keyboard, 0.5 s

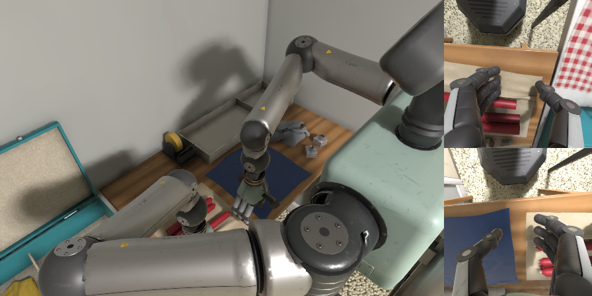R 75 840 593, 1 100 0, -72 1 -70, 55, tips 0 -37 145, 23 36 147, 0 36 147, -23 36 147. L -83 852 444, 2 100 2, -72 3 -70, 60, tips 0 40 145, 23 -39 146, 0 -38 147, -23 -39 146. Base. Camera 886, -2 69 72, 100 3 0

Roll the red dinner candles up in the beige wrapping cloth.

L> d2 f4 w4 i2 l2 z12 thumb 0 5 0 index 0 -6 0 middle 0 -6 0 ring 0 -6 0
